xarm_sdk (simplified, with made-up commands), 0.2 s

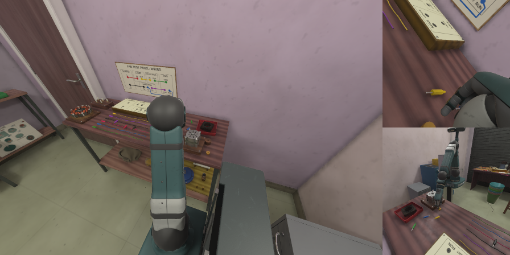R 255 -531 47, 0 0 -100, 32 -95 0, 17, tips 15 23 124, 16 68 125, 6 44 73. Base. Head -72 39. Camera -34 91 650, 24 -74 -63, -95 -31 0
arm.set_servo_cartesian([255.0, -530.7, 46.8, 179.7, 0.1, 18.8])
arm.set_gripper_position(153)
arm.move_thumb(15.4, 23.4, 123.7)
arm.move_index(15.6, 67.9, 124.7)
arm.move_middle(6.3, 43.5, 73.2)
base.move(0.0, 0.0, 0.0)
head.move(-72.0, 38.9)

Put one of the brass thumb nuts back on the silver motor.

arm.set_servo_cartesian([255.0, -530.4, 46.8, 179.7, 0.2, 18.7])
arm.set_gripper_position(202)
arm.move_thumb(15.4, 20.5, 124.9)
arm.move_index(15.6, 73.2, 125.2)
arm.move_middle(6.2, 43.6, 74.8)
